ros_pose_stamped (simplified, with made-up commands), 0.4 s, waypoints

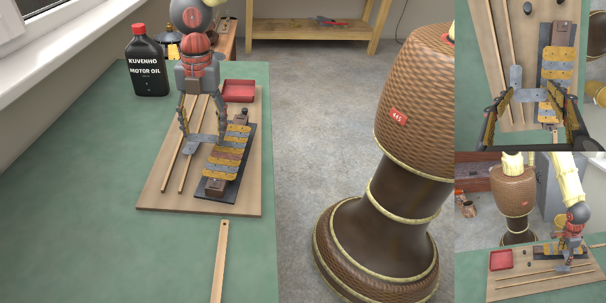R 744 -59 88, 0 2 -100, -91 41 1, 79. Camera 824 507 504, -18 -74 -65, -97 26 -2
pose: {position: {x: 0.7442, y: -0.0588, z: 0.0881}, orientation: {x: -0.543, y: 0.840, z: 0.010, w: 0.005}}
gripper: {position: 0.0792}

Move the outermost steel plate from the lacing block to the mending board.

pose: {position: {x: 0.8171, y: -0.0126, z: 0.0670}, orientation: {x: -0.565, y: 0.825, z: 0.004, w: 0.002}}
gripper: {position: 0.0753}
